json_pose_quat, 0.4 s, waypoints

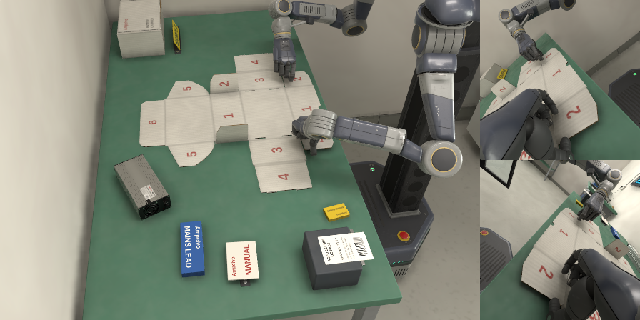R 348 -181 9, 0 8 -100, 3 100 8, 29, tips 17 15 109, 17 75 108, 6 43 74, -10 40 66, -21 39 60. L 357 159 10, 0 -8 -100, 2 100 -8, 28, tips 17 -16 108, 17 -74 107, 6 -44 74, -10 -40 66, -21 -39 60. Base. Camera 705 1146 1019, -9 -68 -72, -99 15 -1
{"right": {"position": [0.348, -0.181, 0.009], "rotation": [0.002, 0.013, 0.999, 0.039], "gripper": 0.029, "thumb": [0.017, 0.015, 0.109], "index": [0.017, 0.075, 0.108], "middle": [0.006, 0.043, 0.074], "ring": [-0.010, 0.040, 0.066], "little": [-0.021, 0.039, 0.060]}, "left": {"position": [0.357, 0.159, 0.010], "rotation": [0.001, -0.011, -0.999, 0.040], "gripper": 0.028, "thumb": [0.017, -0.016, 0.108], "index": [0.017, -0.074, 0.107], "middle": [0.006, -0.044, 0.074], "ring": [-0.010, -0.040, 0.066], "little": [-0.021, -0.039, 0.060]}, "base": [0.000, 0.000, 0.000]}

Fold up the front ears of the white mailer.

{"right": {"position": [0.348, -0.163, 0.038], "rotation": [0.000, 0.011, 0.999, -0.030], "gripper": 0.014, "thumb": [0.017, 0.022, 0.104]}, "left": {"position": [0.355, 0.141, 0.039], "rotation": [0.000, -0.014, -0.999, -0.034], "gripper": 0.013, "thumb": [0.018, -0.021, 0.105], "index": [0.017, -0.073, 0.107], "ring": [-0.010, -0.041, 0.066], "little": [-0.021, -0.039, 0.059]}}
